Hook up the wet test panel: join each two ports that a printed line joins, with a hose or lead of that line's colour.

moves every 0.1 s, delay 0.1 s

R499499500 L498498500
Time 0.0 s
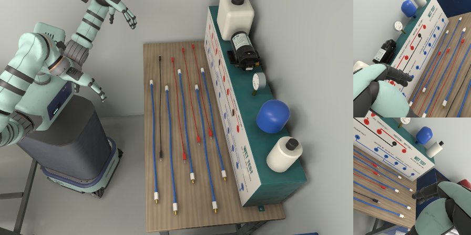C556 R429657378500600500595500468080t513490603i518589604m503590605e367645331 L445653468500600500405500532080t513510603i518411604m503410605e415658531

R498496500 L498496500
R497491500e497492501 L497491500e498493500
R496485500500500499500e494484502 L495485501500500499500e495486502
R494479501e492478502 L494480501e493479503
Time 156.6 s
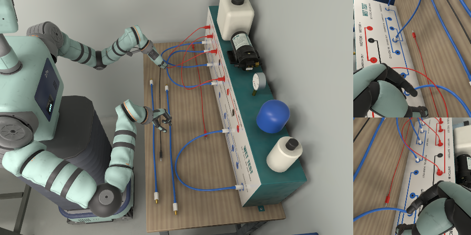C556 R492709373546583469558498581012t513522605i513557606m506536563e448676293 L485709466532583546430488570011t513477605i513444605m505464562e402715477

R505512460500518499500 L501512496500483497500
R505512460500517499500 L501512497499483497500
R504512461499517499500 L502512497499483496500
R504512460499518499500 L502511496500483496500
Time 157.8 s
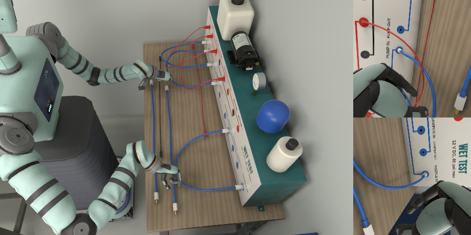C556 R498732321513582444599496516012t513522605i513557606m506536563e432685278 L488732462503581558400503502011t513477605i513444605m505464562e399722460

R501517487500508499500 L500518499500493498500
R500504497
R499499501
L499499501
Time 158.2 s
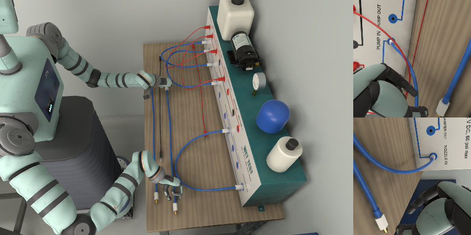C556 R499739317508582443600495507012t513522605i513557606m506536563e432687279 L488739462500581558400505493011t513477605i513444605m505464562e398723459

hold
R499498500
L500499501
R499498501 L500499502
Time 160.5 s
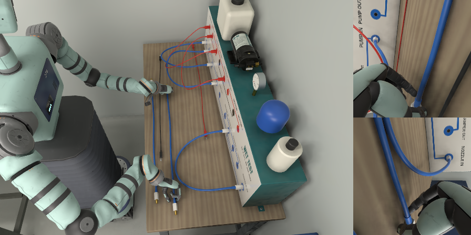C556 R497752319508582443600495507010t512524604i513556606m506536563e431693283 L488752462499582557400505492011t512477604i513444605m505464562e396723461

hold
hold
Rt501503501i500494500 Lt501496500i500505500
hold
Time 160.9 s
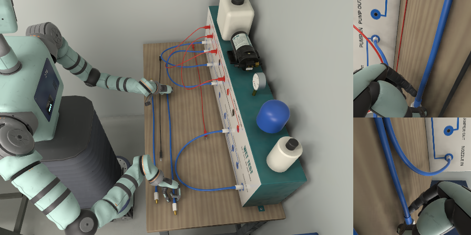C556 R497752319508581443600495507010t512524604i513555606m506536563e431693283 L488752462499582557400505492010t512477604i513444605m505464562e396723461

Rt500504500i500494499 Li500506500
R499499500t501506500i501493500 Lt501496500i501506500
Rt501506500 L500499500t500496500i501506500
Rt501505500i501494500 Lt500496500i501506500
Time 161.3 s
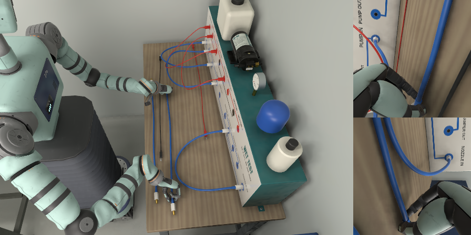C556 R497752319508581443600495507002t512528605i514548606m506536563e431693283 L488752462499582557400505492003t512473604i513451606m505464562e396723461

Rt501503499i500496499 Lt500496500i500505500
Rt501510497i501489496m500500498 Lt501496499i501505498
Rt502515496i502485495m500500497 Lt502489497i502512496m501500498
Rt502511497i502489497 Li502513496m501500497
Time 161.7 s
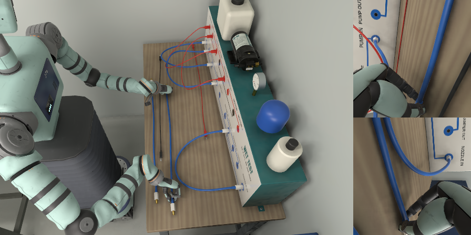C556 R497752319508581443600495507001t512528605i513547606m506537561e431693283 L488752462499582557400505492001t512472605i514453606m505464562e396723461

R499495501t501509498i501491497m500500497 L499495500t501492498i501509497
R498489501t502510497i502490497m500500497 L498489499m500500497
R494480502 L495480498m500500497
R490470504m500500498 L491470496e499501498
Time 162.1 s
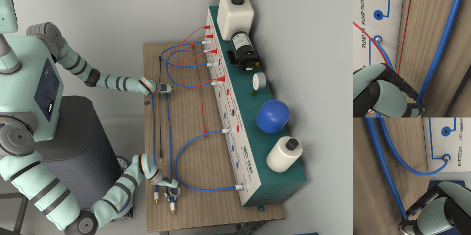C556 R496748319508582443600495507001t512528605i514546606m506537558e430692282 L488748462500582557400505492001t512472605i513453606m506464558e395723460

R491472503t501511497m500500498 L491473496t501491498i502510497m500500498e501500501
R495486502t501513496i501489496 L495486498t501490497i502511496m500500498e502499502
Rt501514496i501488496m500500498 Lt501489497i502513496m500500498
Rt502515495i502486495m500500498 Lt501488496i502514495m500500498
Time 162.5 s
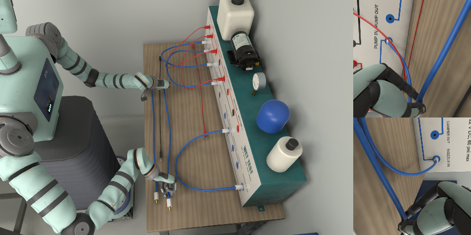C556 R493741320508582443600495507001t512528605i514546606m506537556e430690280 L485741460500582557400505492000t512471605i514453606m506464556e395723460

Rt502516495i503485494 Lt502487496i503515495
Rt502518494i503484494m500501498 Lt502485495i503516494m500499498
hold
hold
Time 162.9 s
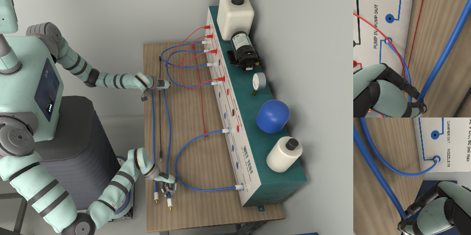C556 R494741320508582443600495507001t512528605i514546606m506537553e430691280 L485741461500582557400505492001t514472605i517454606m506463553e396723460

Lm500499499
L499499500
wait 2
R498481504500493500500 L499481496500507500500
R497465508500487500500e503477486 L498465492500513500500
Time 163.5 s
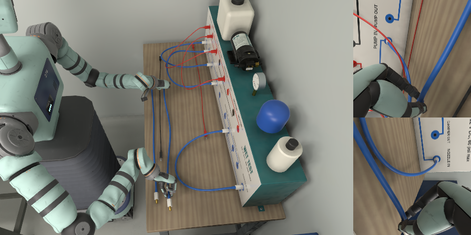C556 R494741320508581443600495507001t512528605i514545606m506538553e430691280 L485741460499582557400505492001t514472605i517454606m506462553e396723460

R497461510500485500500 L498461490500515500500
R497463512500484501500 L499463489500515501500
R497468514500484501500 L499468487500515501500
R497472516500485501500 L500472485500515501500
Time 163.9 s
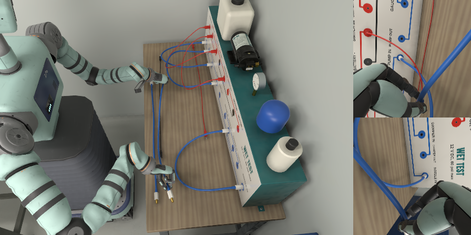C556 R493724325522582446595496532001t512528605i514545606m506538553e431678273 L485724455513582556402504517001t514472605i517454606m506462553e398721462

R497474518500485501500 L500475483500516501500
R497475519500485501500 L500476481500516501500e513495501
R496475520500485500500 L500475481500515501500e515495500
R496477519500485500500 L500477483500514501500
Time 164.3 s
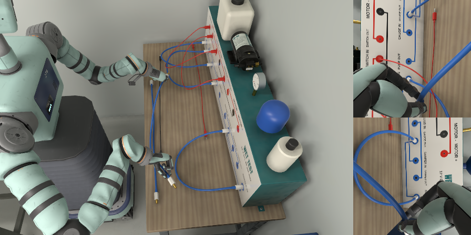C556 R493714332531582452586497551001t512528605i514545606m506538553e433673272 L486714448524582552407503538001t514472605i517454606m506462553e402720462

R498485511500491500500 L499486490500508500500
L499494497
hold
hold
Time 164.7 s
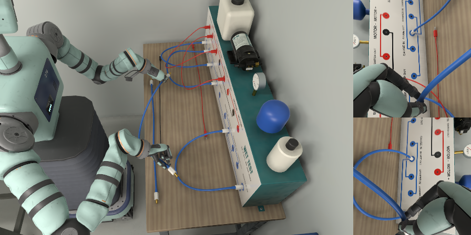C556 R492708338538582457578497562001t512528605i514545606m506538553e434670272 L487708443530582549413502550001t514472605i517454606m506462553e406719461

hold
hold
hold
R498499501 L499500501
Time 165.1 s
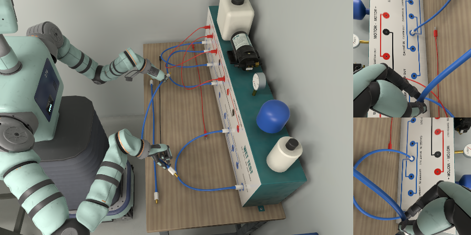C556 R492708338538582457578497562001t512528605i514545606m506538553e434670272 L487708443530582549413502549001t514472605i517454606m506462553e406719461

hold
hold
hold
hold
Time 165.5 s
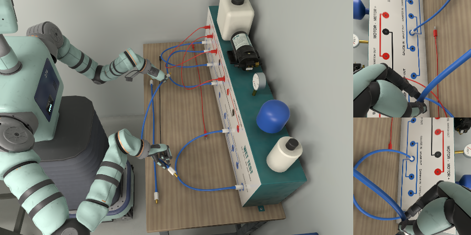C556 R492709338538582457578497562001t512528605i514545606m506538553e434670272 L487709443530582549413502549001t514472605i517454606m506462553e406719461

hold
hold
hold
B504500500
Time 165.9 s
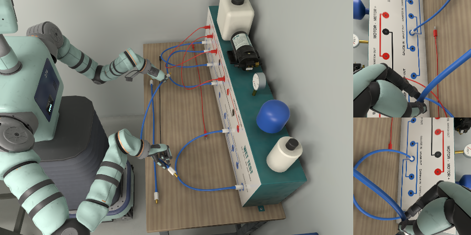C556 R492709338538582457578497562001t512528605i514545606m506538553e434670272 L487709443530582549413502549001t514472605i517454606m506462553e406719461

B514500500
B528500500
B541500500
B549500500
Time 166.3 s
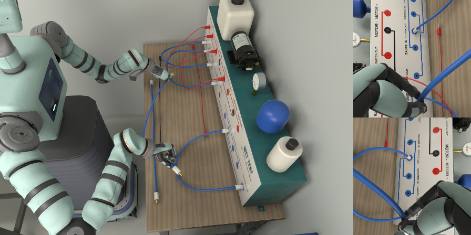C556 R502708339538582457578496562001t512528605i514545606m506538553e445670273 L496708444530582549413503549001t514472605i517454606m506462553e417719462

R506502501 B552500500
B550500500
R496496500500500500500 B542500500
B530501500
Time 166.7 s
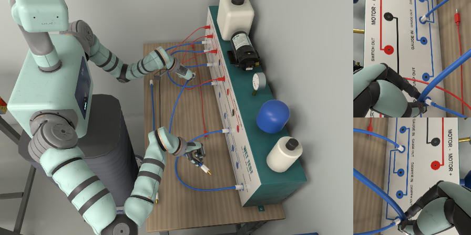C556 R527709340537582457578498562001t512528605i514545606m506538553e467670275 L521709446529582549413502549001t514472605i517454606m506462553e439719464

B515501500
hold
hold
R497498500
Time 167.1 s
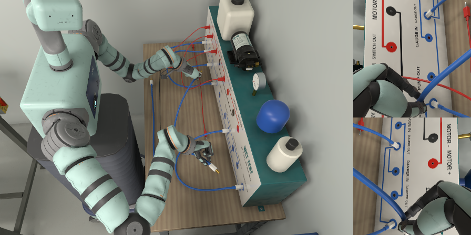C556 R529708341538582457578497562001t512528605i514545606m506538553e470669275 L523709446530582549413502549001t514472605i517454606m506462553e442719464

hold
hold
hold
hold
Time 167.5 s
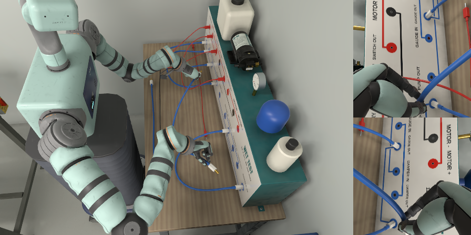C556 R529709341537582457578497562001t512528605i514545606m506538553e470670275 L524709446530582549413502549001t514472605i517454606m506462553e443719464

hold
hold
R500503510500492500500 L500503498500508500500
R503508520500484501500 L503508496500516501500
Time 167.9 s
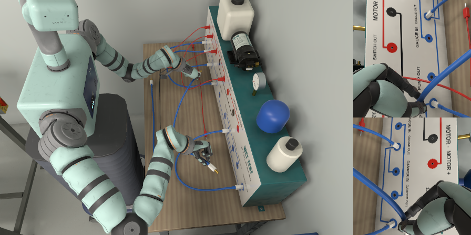C556 R529709341538582457577497564001t512528605i514545606m506538553e470670275 L523709446531582548414502551001t514472605i517454606m506462553e442719464

R504510523500482501500 L503510496500518501500
R503509523500482500500 L502510497499518501500
R502508523500482501500 L501509496499518501500
R502509522500482501500 L501509496499518501500
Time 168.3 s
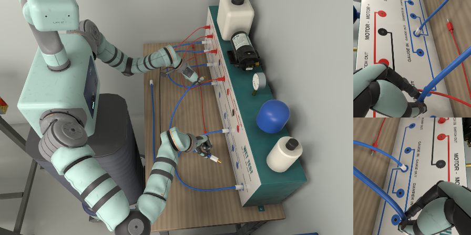C556 R531714353548583470554499584001t512528605i514545606m506538553e472671278 L525714443542583537433501575001t514472605i517454606m506462553e440716475

R503510521500481500500 L502510496500518501500
R503511520500481501500 L503510496500518501500
R505512517500483501500 L504512497499518501500
R507515514500484501500 L506515498499517501500
